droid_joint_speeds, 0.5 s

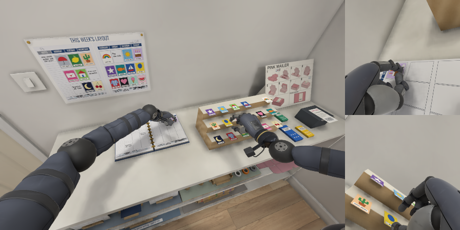R joints 38 89 -71 121 -46 -32 126, 525 -361 151, 67 10 -74, 73 11 68, 9, tips 15 29 124, 15 64 126, 7 43 74, -10 40 66, -21 39 59. L joints 68 2 -83 47 67 -40 4, 680 -68 15, 3 -4 -100, -74 67 -5, 0, tips 33 -78 95, 30 -113 120, 6 -41 64, -10 -37 59, -22 -38 54. Torso joints 668. Base. Head -9 42. Camera 131 -13 606, 73 -11 -67, -15 -99 0

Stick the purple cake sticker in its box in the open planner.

[-0.01, 0.01, 0.00, -0.03, -0.03, 0.03, 0.04, 0.90, 0.000, 0.000, 0.000, 0.000, 0.000, 0.000, 0.000, 0.000, 0.000, 0.000, 0.000, 0.000, 0.000, 0.000, 0.000, 0.07, 0.02, 0.02, 0.08, -0.02, -0.09, 0.06, 1.00, 0.000, 0.000, 0.000, 0.000, 0.004, 0.001, 0.000, 0.000, 0.000, 0.000, 0.000, 0.000, 0.000, 0.000, 0.000, 0.000, 0.000, 0.000, 0.000, 0.00, 0.00]
